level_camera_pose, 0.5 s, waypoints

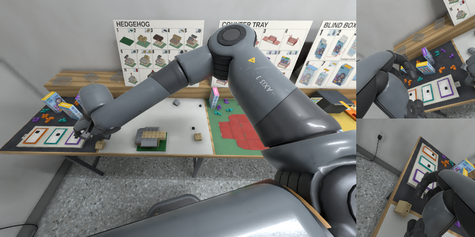R -320 416 241, 2 100 -1, -99 2 14, 25, tips 17 18 108, 27 75 109, 6 43 74, -13 40 66. L -459 189 167, 1 100 1, 26 1 -97, 22, tips 18 -20 107, 26 -73 109, 6 -44 75, -13 -40 67. Head -14 51. Camera 493, 0 77 63, 100 0 0
R420604310502600499401502514025t500500500i500500500m500500500r500500500 L385547292501600501526501403022t500500500i500500500m500500500r500500500 E500500

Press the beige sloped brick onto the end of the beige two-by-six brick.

R415612311499600499405500531026t500500501 L385547292501600501526501403023t499500500i500501500
